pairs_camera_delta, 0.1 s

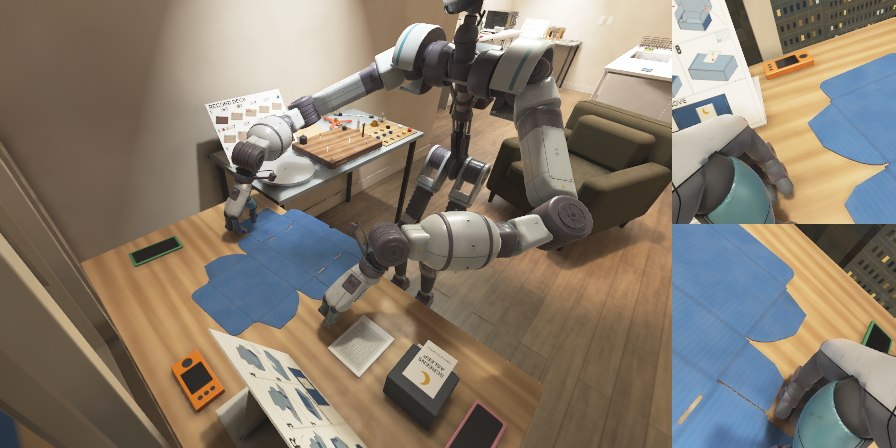R -320 0 1145, 8 59 80, -61 67 -43, 30, tips 22 33 153, 30 84 154, 6 83 154. L 1 226 862, -13 58 81, 66 -56 51, 30, tips 21 -33 153, 30 -83 155, 5 -83 155. Base. Camera 751, 4 -79 -62

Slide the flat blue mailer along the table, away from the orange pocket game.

R: position x=+0 y=+6 z=+4 grip=+1 thumb thumb_x=+0 thumb_y=+0 thumb_z=+0 index index_x=+0 index_y=+0 index_z=+0 middle middle_x=+0 middle_y=+0 middle_z=+1 | L: position x=+0 y=+0 z=+0 grip=-1 thumb thumb_x=+0 thumb_y=+0 thumb_z=+0 index index_x=+0 index_y=+0 index_z=+0 middle middle_x=+0 middle_y=+0 middle_z=+0 | base forward=+0 left=+0 turn_left=+0.0
